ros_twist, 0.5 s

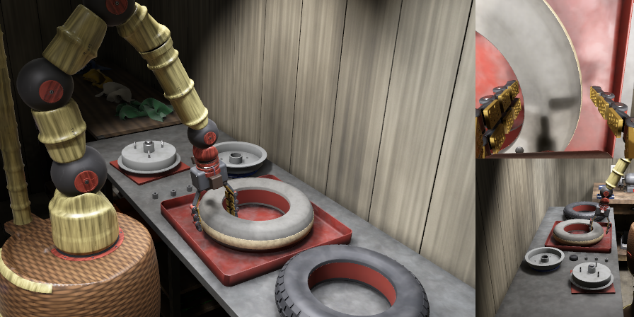R 375 -133 64, 13 -6 -99, -93 34 -14, 98. Base. Camera -600 -960 849, 72 55 -42, 62 -78 3

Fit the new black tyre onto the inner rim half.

twist: {linear: {x: -0.011, y: -0.024, z: 0.087}, angular: {x: 0.02, y: 0.02, z: -0.08}}
gripper: {position: 0.102}
cmd_vel: {linear: {x: 0.000, y: 0.000}, angular: {z: 0.000}}
